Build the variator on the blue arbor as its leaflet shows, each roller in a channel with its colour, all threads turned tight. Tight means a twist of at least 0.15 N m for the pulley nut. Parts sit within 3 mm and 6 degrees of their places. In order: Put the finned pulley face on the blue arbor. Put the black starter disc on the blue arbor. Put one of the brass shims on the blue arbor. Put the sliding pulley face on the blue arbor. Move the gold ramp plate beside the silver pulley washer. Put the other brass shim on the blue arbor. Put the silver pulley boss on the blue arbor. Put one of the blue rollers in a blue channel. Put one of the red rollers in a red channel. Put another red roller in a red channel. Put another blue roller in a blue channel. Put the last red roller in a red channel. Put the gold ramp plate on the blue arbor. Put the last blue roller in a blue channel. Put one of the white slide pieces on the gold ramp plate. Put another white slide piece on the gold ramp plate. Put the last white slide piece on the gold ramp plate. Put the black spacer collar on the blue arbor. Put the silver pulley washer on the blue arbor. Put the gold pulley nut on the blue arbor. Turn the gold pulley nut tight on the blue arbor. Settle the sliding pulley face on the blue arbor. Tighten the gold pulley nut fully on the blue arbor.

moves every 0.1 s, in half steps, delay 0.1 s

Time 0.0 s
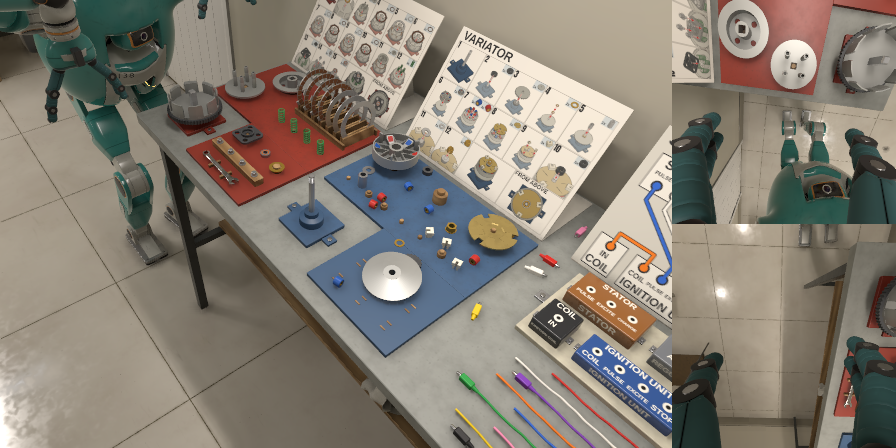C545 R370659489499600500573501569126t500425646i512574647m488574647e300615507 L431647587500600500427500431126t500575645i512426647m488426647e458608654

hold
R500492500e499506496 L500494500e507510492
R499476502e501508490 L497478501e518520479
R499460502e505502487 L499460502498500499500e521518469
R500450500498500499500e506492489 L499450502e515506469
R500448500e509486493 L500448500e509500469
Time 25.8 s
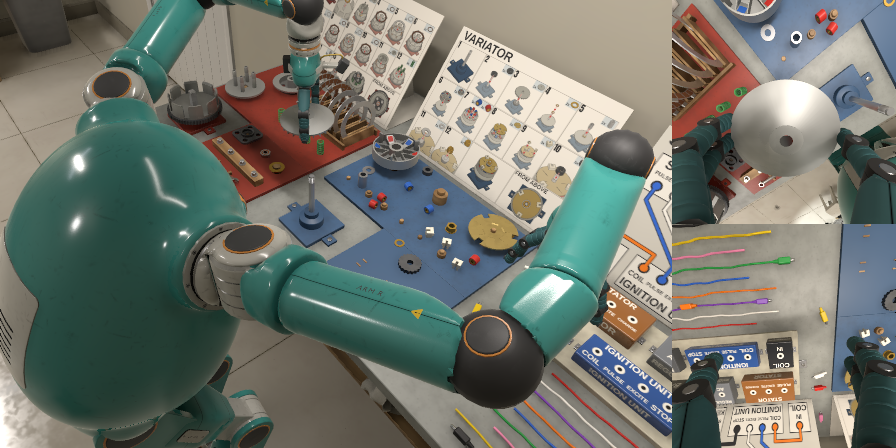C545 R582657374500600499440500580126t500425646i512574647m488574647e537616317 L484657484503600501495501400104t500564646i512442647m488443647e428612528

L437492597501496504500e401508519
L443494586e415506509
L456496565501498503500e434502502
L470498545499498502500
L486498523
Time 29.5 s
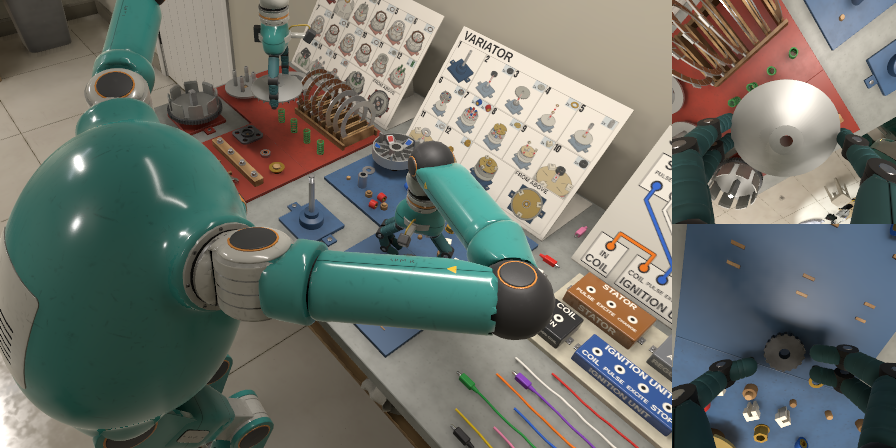C545 R538694417500600500410500544049t500466631i512532630m488532630e551628345 L468656508500600501498501400104t500564646i512442647m488443647e399614533

R497516497t500501498i500501501m500501501
R499520497
R501520498499500502500
R501516498
R500510500
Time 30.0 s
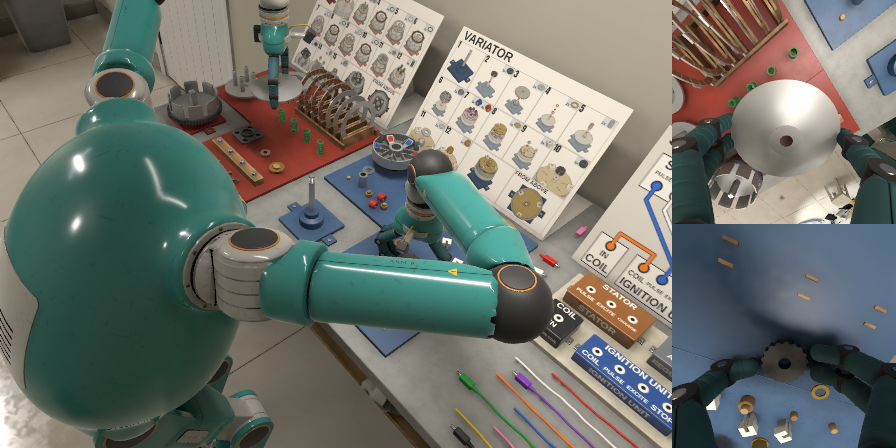C545 R537699416499600499410500544049t500467630i512533631m488533631e552630344 L468656508500600501498501400104t500564646i512442647m488443647e399614533

hold
R500502500
hold
hold
Rt500504500i500495500m500495500
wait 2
Rt500506500i500495500m500495500
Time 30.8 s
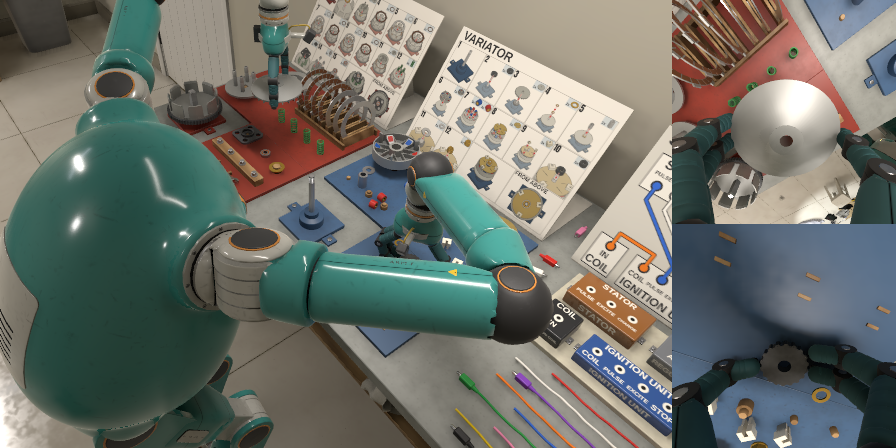C545 R537699417499600500410499544043t500469630i512530631m488529631e552630344 L468656508500600501498501400104t500564646i512442647m488443647e399614533

Ri500495500m500495500
Ri500495500m500495500
Rt500499500i500499500m500499500
Rt500501499i500498499m500498499
Rt500504498i500497498m500496498
Rt500506497i500496498
R500500500t500505498
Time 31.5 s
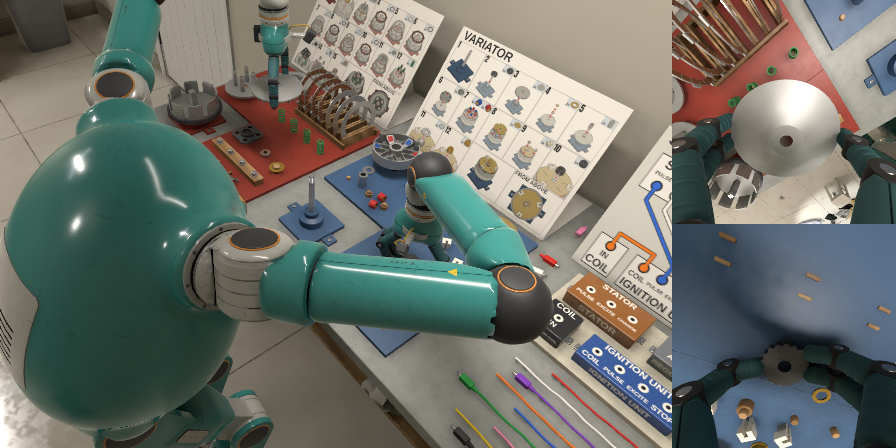C545 R537700416499600499410500544035t500473629i512525630m488525630e552630344 L468656508500600501498501400104t500564646i512442647m488443647e399614533

R500496500t500506498i500495499m500495499
R498484499500498500500
R498468499501494498500
R492442504501486498500e496472505
R483414511500478500500e498458512
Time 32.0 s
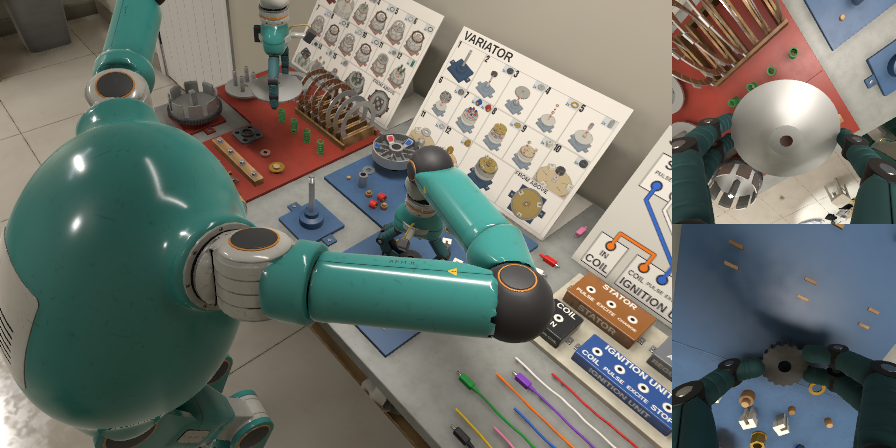C545 R537695416500600500409500541034t500473629i512524631m488525631e551629344 L468656508500600501498501400104t500564646i512442647m488443647e399614533

R465398522499472502500 Lt500480501i500517501
R447396532499470502500
R426414542498472499500
R405442554498472499500
R392468562500470500500e492474614
